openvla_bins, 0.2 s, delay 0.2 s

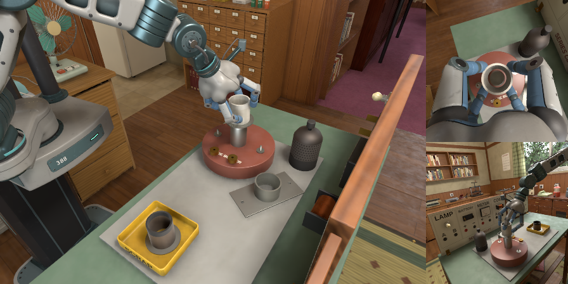R 69 -98 751, 48 44 76, -7 88 -47, 58, tips 0 -39 157, 40 0 157, 0 38 157, -38 0 157. Camera 584, -3 -78 -63

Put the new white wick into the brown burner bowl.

128 142 139 128 128 129 69 128 128 128 128 128 128 128 128 128 128 128 128
